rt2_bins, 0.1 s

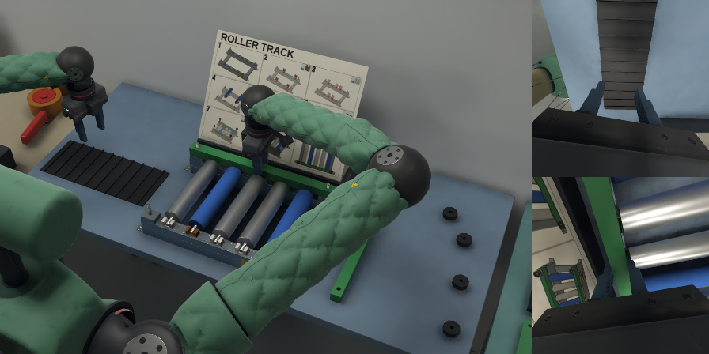R 785 -90 94, 0 -1 -100, -100 -1 0, 27. L 657 339 160, 0 0 -100, 98 -19 0, 51. Base. Camera -390 -682 1322, 65 32 -69, 43 -90 -1

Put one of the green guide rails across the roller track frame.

0 128 128 128 128 128 128 170 128 128 128 128 128 128 136 128 128 128
